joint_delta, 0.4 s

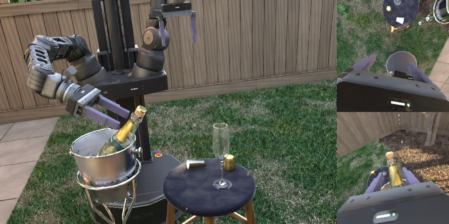R joints 13 72 37 40 5 53 -78, 778 2 904, 33 81 -48, 92 -40 -4, 64. L joints 44 -13 44 109 -11 81 1, 384 258 1047, 0 0 -100, 0 -100 0, 110. Torso joints 477. Camera 1634 46 1229, -93 11 -35, 15 99 -9

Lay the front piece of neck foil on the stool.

R465544493432495512506493
